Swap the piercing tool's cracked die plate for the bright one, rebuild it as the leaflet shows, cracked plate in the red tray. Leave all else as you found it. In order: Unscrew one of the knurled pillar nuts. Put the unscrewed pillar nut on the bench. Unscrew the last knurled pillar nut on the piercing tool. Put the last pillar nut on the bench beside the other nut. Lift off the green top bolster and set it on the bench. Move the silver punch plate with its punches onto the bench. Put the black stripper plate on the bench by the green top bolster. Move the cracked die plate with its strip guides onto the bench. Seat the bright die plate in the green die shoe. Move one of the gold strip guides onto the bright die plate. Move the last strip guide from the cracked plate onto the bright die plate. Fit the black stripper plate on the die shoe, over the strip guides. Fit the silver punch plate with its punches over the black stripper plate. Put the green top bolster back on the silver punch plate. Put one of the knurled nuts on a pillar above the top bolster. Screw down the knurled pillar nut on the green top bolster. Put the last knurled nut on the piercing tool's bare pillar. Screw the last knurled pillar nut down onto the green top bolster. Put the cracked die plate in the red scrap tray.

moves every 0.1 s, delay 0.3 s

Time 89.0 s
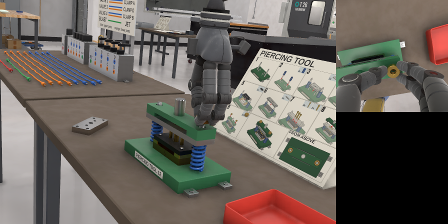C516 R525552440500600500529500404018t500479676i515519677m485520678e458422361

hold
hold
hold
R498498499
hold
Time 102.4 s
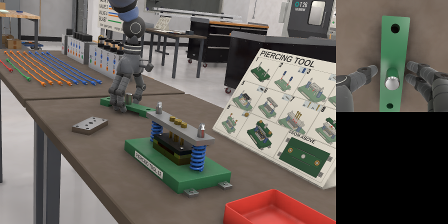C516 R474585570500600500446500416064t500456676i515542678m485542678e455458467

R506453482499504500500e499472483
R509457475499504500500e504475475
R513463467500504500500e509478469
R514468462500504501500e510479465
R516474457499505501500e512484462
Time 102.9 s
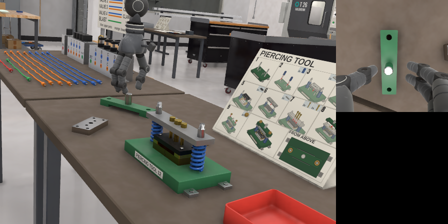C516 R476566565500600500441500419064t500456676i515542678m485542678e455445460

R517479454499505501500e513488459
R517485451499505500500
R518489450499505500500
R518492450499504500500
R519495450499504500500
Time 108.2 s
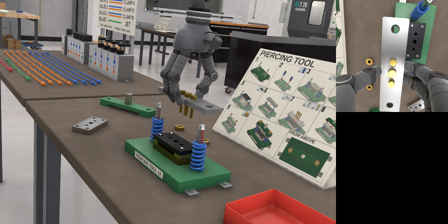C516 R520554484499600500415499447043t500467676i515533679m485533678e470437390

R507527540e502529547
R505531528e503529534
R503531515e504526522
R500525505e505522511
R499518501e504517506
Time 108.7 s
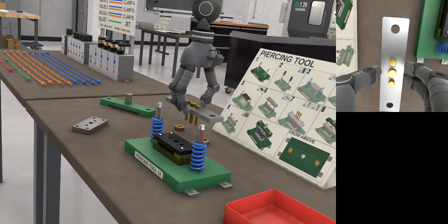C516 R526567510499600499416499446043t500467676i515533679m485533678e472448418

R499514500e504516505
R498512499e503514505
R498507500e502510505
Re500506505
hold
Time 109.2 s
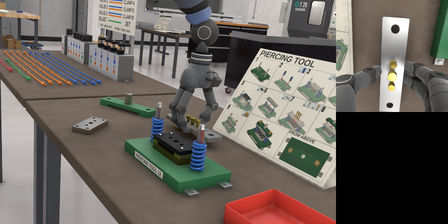C516 R527581514500600500416500446043t500467676i515533679m485533678e474457423

hold
R499496500
hold
hold
hold
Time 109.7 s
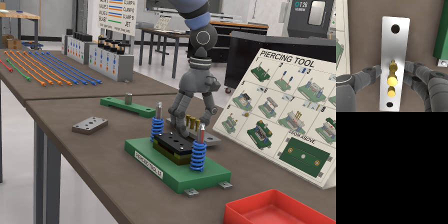C516 R527584514500600500416500446043t500467676i515533678m485533678e474459423

R498495500
hold
hold
hold
Rt500533487i500472490m500473491
R499499500t500516495i500486496m500487496
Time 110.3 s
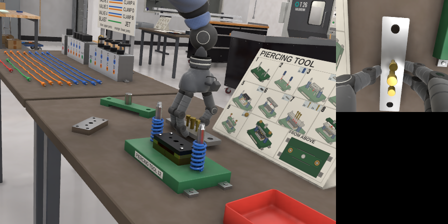C516 R527583514500600500416500446043t500467676i515533678m485533678e475458423

Rt500499500i500500501m500500501
Rt500498500i500502500m500502500
Rt500498500i500503500m500503500
Rt500497500i500504500m500504500
Rt500492500i500509500m500508500
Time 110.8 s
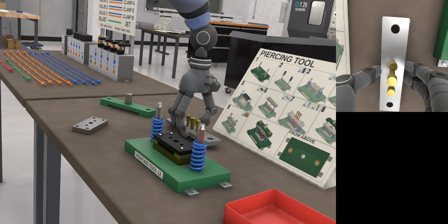C516 R527584514500600500416500446044t500467676i515533678m485533678e475459423

Ri500507500
R498498501i500505499
hold
hold
R499492499
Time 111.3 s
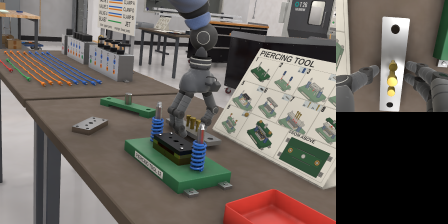C516 R527584514500600500416500446060t500458676i515541679m485541678e475459423

R500481497
R502471490
R505468480
R508470468
R509476458t500499501m500501500
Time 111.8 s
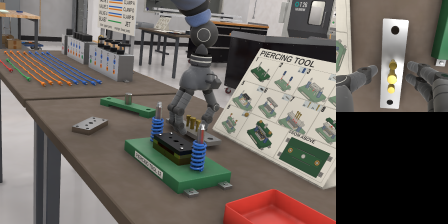C516 R528580513500600500416500446064t500456676i515543678m485543678e474457422

R506482451t500498501i500501500
R501487448e501488457
R494488448t500499500m500501500
R487488450
R481489450
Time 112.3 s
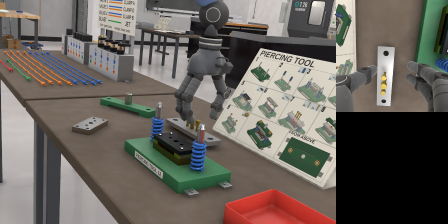C516 R531568498501600501416501446065t500456676i515543678m485543678e474448405

R475491452i500501500m500501500
R473497458t500499500
R473504467e497500467
R478514477
R485521487
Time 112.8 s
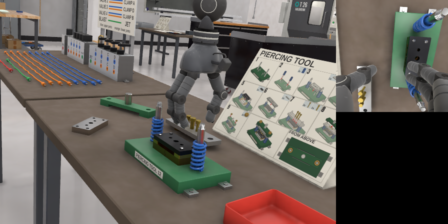C516 R523563469501600501416501446067t500454677i515544678m485544678e471442377

R491523494
R495520498
R498512500
R499504500
hold
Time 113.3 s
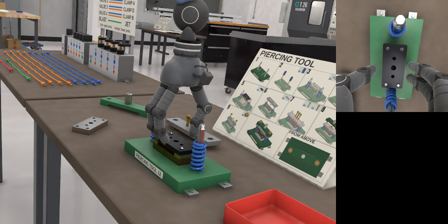C516 R514571458500600500416500446068t500454677i515544678m485544678e471444365

Rt500501500i500499500m500499500
Rt500509500i500491500m500491500
Rt500512500i500488500m500488500
Rt500512500i500488500m500488500
Rt500503499i500498500m500497499
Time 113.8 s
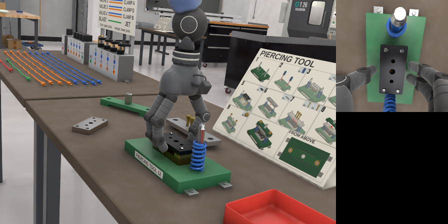C516 R513574458500600500416500446068t500454677i515544678m485544678e472446365

Rt500512497i500491498m500491498
Rt500523492i500483495m500483495
Rt500528490i500478494m500478494
hold
Rt500529490i500476493m500476493
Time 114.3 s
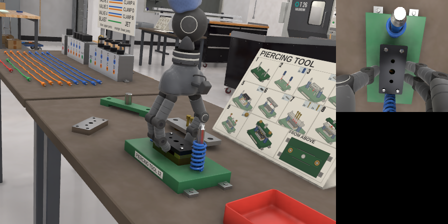C516 R513574458500600500416500446052t500462677i515537678m485537678e472447365

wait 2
R498490501
R498481501
R498471501
R498464501500498500500e493483500
R499455501500497500500e490477501
R498452503499496500500e489476503
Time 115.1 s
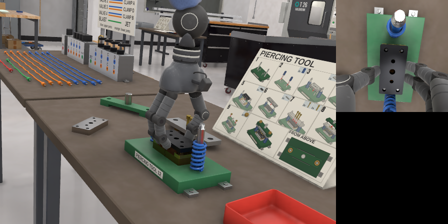C516 R513571458500600500416500447050t500464676i515536678m485536678e471445364

R496457510499496500500e492481508
R494466518499496500500e496485516
R491478531500496500500e499490526
R488487542500496500500e502494536
R486496549500495500500e504500543
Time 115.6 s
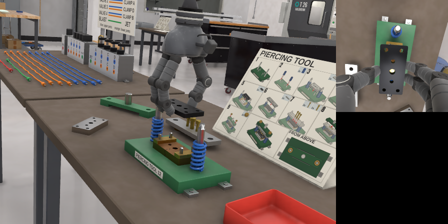C516 R513551460500600500418500442050t500464676i515536678m485536678e466434365

R485501553500495500500e504502547
R484504554500495500500e503504549
R484503554500495500500e502505549
R484503554500495499500e501507549
R484504554501495499500e499508549
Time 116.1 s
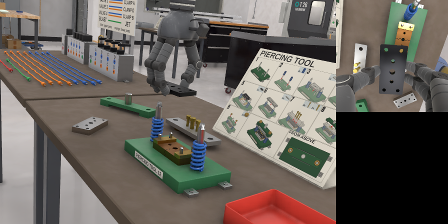C516 R509547481500600500423500436050t500464676i515536678m485536678e467431383

R484504554501495500500e497508550
R484503554501495500500e495508551
R484503554501495499500e493509551
R484505554501495499500e491510552
R485506554500495500500
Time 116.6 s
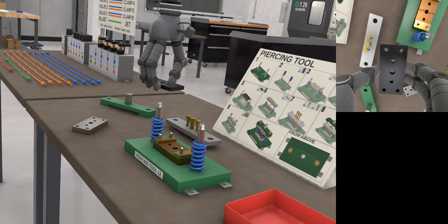C516 R502550510500600499429499429050t500464676i515536678m485536678e467433409

R485508553500495500500
R485515551501495499500
R486522547501495499500
R488529540501495499500
R490536533501495500500
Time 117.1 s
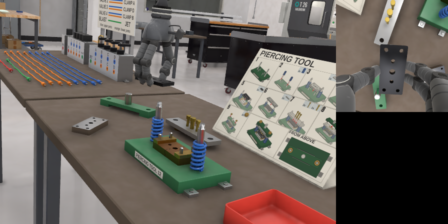C516 R496554538499600499436499423050t500464676i515536678m485536678e462437437

R494540521501495499500
R495540513501496499500
R497532505
R498521501501499500500
R500509499
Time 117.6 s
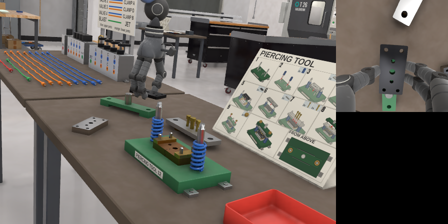C516 R491571558499600499444499417050t500464676i515536678m485536678e459450456

hold
hold
R498499500
R498500500t500522494i500482496m500482496
Rt500507498i500494499m500494499
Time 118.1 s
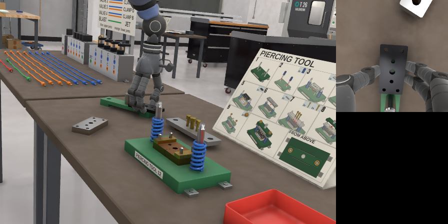C516 R491582559500600500446500416050t500464676i515536678m485536678e460457458

Rt500499500i500501500m500501500
Rt500498500i500502500m500502500
Rt500498500i500503500m500503500
Rt500497500i500504500m500504500
Rt500492500i500507500m500507500
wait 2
Rt500498500
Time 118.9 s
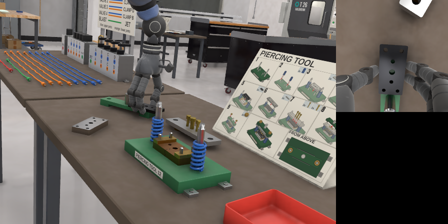C516 R491582559500600500446500416058t500460676i515540678m485540678e460457458

R499497500
R499486499499501499500
R500472497499502499500e494484500
R501460491500503500500e497477491
R503454483500504500500e500474482
R506456473500505500500e504475474
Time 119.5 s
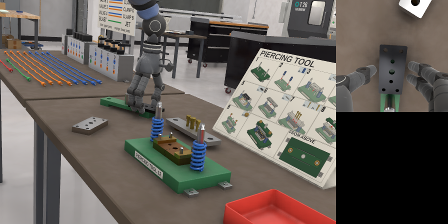C516 R491580559500600500445500416069t500453676i515545678m485545678e460456458

R508461465500505501500
R510469458500505501500
R511475454499505501500
R512482451499505500500
R512485449499505500500
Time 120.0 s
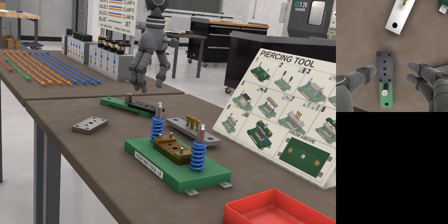C516 R493559548501600501439501421069t500453676i515545678m485545678e461441445

R512489448499505500500e509491456
R512491448499505501500e508493456
R512491448499505501500e507495455
R513492447499505501500e506497454
R513492448499505500500e504497455
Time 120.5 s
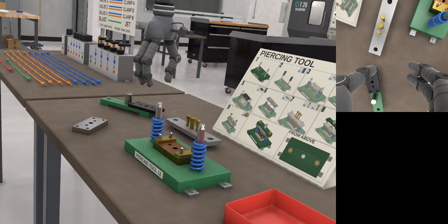C516 R499551522501600501432501427069t500453676i515545678m485545678e466434419

R513493448499505500500e503499456
R512496448499505500500e503501456
R513500448499505500500e502503457
R512507450500505500500e503507459
R511514453500505500500
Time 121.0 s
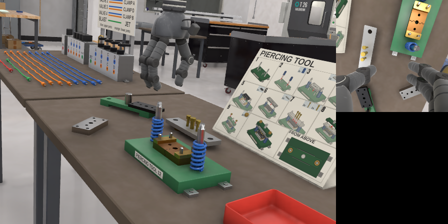C516 R506547494500600500426500433069t500453676i515545678m485545678e467431394

R510520459499505500500
R508527465499504500500
R506535473499504500500
R504539480500504500500e508524487
R502540488500504500500e509524496
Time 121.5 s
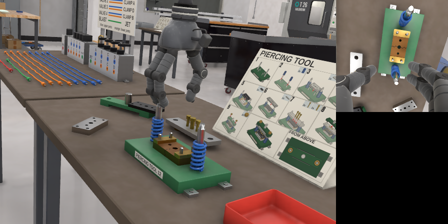C516 R511551470500600501420501439069t500453676i515545678m485545678e468434372

R500537493500504500500e509523499
R499529498
R498520500500501499500
R498509500
hold
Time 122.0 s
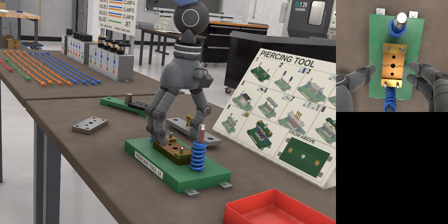C516 R514573458499600500416499446069t500453676i515545678m485545678e471445366

hold
Rt500504500i500496500m500496500
Rt500512500i500488500m500488500
R499499501
Rt500511500i500489500m500489500
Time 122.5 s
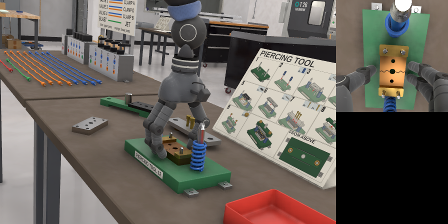C516 R514578458500600500415500447069t500453676i515545678m485545678e472449366

Rt500505499i500496499m500496499
Rt500517495i500486497m500486497
Rt500530489i500477493m500476493
Rt500531488i500474492m500474492
Rt500534487i500471491m500471491
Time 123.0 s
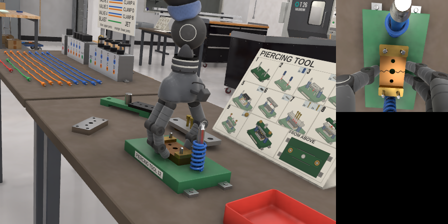C516 R514578458500600500415500447052t500463677i515537678m485537678e473449366

Ri500471492
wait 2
R499490501
R499482501
R499475501
R498473501
R499469501
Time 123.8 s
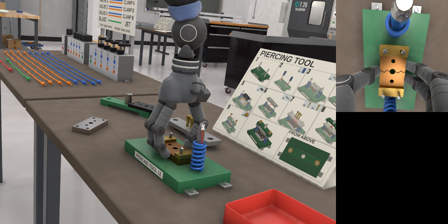C516 R514578458500600500415500447049t500465676i515537678m485537678e472448366

R499467501e495488500
R499461500500502500500e493483500
R498456501e491480500
R497453504500502500500e491479503
R494457509499502500500e493482507
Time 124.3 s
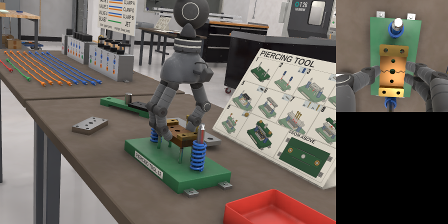C516 R514566458500600500415500447049t500465676i515537678m485536678e470443364

R490466518500503500500e496486515
R487476528e499491522
R482487538499502500500e502496532
R478495545499503500500e504499539
R476501550500503500500e505503541
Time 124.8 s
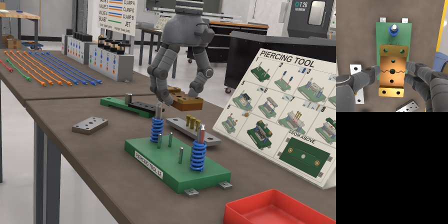C516 R512546462500600500413500451049t500465676i515537678m485536678e465432365

R476503549500503500500e505505541
R476507549500503500500e505508542
R476511548501503500500e504510542
R478516546501503500500e504514541
R479520543500503500500e505518541
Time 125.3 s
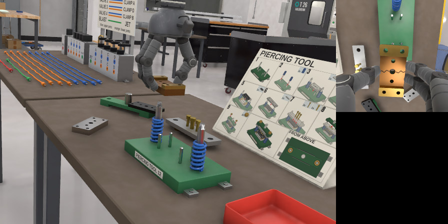C516 R503546485500600499411500455049t500465676i515537678m485536678e467431384

R480526540500503500500e506522539
R482532535501503500500e506524535
R486539527501503500500e507529529
R489542521501503500500e507531525
R493542513501503499500e508532518
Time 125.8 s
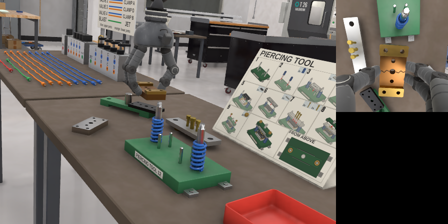C516 R493557509500600499408499460049t500465676i515537678m485536678e470438406

R495539507501503499500e507528513
R497530502e506522508
R499519501e504516505
R499507500e502509503
R499500500500500500500e501505502
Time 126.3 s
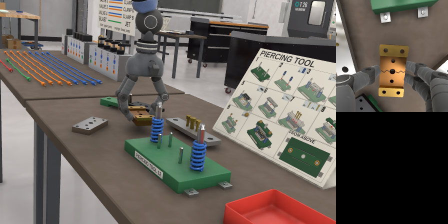C516 R489580519500600499406500465049t500465676i515537678m485536678e474452418

Re501504501
hold
R498500500t500525492i500478494m500478494
Rt500509498i500492499m500492499
Rt500499500i500501500m500501500
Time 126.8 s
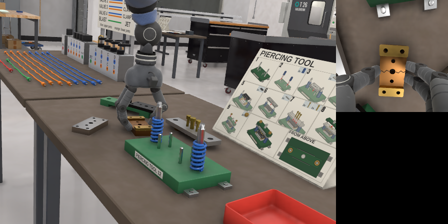C516 R489585519500600500406500465049t500465676i515536678m485536678e475456419

Rt500498500i500502500m500502500
R499500500t500498500i500504500m500504500
Rt500497500i500504500m500504500
Rt500492500i500508500m500508500
Ri500509500m500508500
Ri500509500m500508500
Rm500506500
R498498500
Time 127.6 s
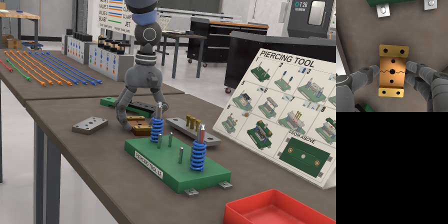C516 R489586519500600500406500465059t500459676i515540678m485541678e475456419

R495489499500505500500t500500501
R490480498500510500500i500500501m500499501
R481476496500514499500i500497500m500497500e499490492
R471478493500516499500i500496500m500496500e499490490
R460480491500519500500e500494489
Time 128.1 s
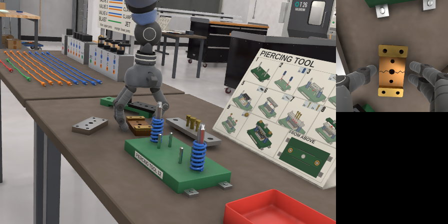C516 R488585519499600500405499468073t500454676i515549678m485549678e475456418

R454483489500521501500e501498489
R453484489499521501500e501498491
R456486489499520501500e501499494
R463493492499517501500e502502497
R470501494500514501500e502506499
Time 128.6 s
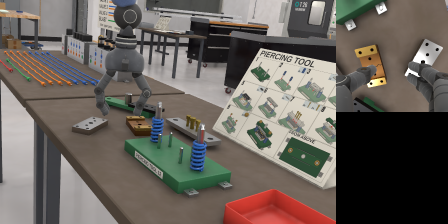C516 R472574516501600501400501498069t500454677i515546678m485546678e474451412

R481511496499511501500
R489515498499509501500
R495510499500506501500
R497504500
R498498500500500500500
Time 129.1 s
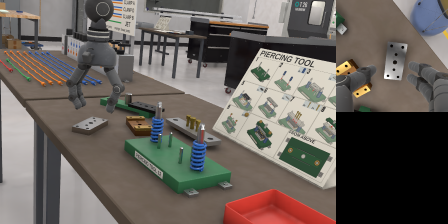C516 R455573512501600500404500527069t500454677i515545678m485546678e475452411

R498498501
R498500501
R498511500
R498520500500499500500
R498523500
